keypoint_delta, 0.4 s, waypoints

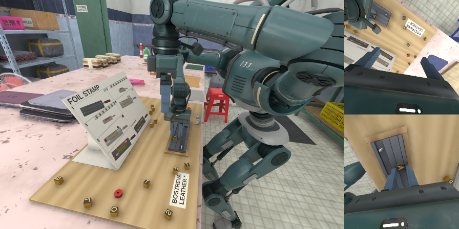R 42 420 585, -1 100 -1, -98 -1 19, 25. L -12 172 406, 0 100 0, 9 0 -100, 110. Base. Camera 480, 3 48 88, 100 -6 0

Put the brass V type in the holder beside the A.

R487468579505501503494500497 L500500500 B500500500
